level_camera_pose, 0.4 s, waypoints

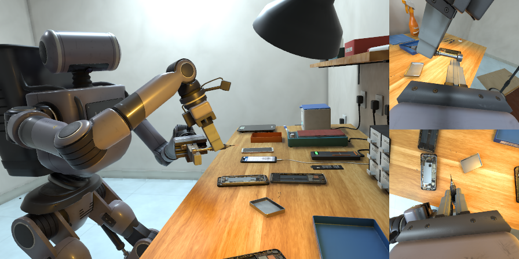R 43 176 718, 36 93 6, 14 1 -99, 13. L -12 210 715, 19 15 -97, -98 0 -20, 0. Camera 339, -2 18 98, 100 9 0
R511544429536593506514501401013 L497553429519515403402500480000

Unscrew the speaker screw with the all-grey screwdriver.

R511545429536593506514501401008 L497553429520515403402501480000
